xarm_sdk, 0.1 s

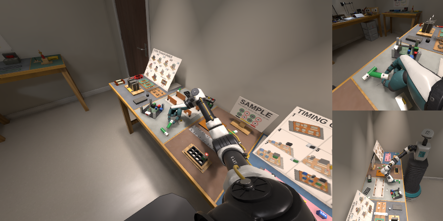R 498 -336 39, -32 55 -77, 86 51 0, 6, tips 15 30 124, 16 59 126, 7 44 65, -10 41 58, -22 41 52. Base. Head -30 38. Camera 108 -48 566, 63 -39 -67, -50 -87 4
arm.set_servo_cartesian([497.6, -336.4, 38.6, 179.8, -39.4, 120.9])
arm.set_gripper_position(57)
arm.move_thumb(15.2, 30.2, 124.2)
arm.move_index(16.1, 58.8, 125.7)
arm.move_middle(6.6, 44.3, 64.5)
arm.move_ring(-9.7, 40.7, 57.6)
arm.move_little(-21.5, 40.6, 52.0)
base.move(0.0, 0.0, 0.0)
head.move(-30.0, 38.0)

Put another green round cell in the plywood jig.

arm.set_servo_cartesian([481.3, -325.2, 70.6, 179.7, -39.5, 120.9])
arm.set_gripper_position(0)
arm.move_thumb(15.9, 37.9, 122.3)
arm.move_index(17.1, 51.7, 123.4)
arm.move_middle(6.6, 45.2, 63.9)
arm.move_ring(-9.7, 42.5, 56.8)
arm.move_little(-21.2, 40.6, 51.9)
head.move(-29.9, 38.0)
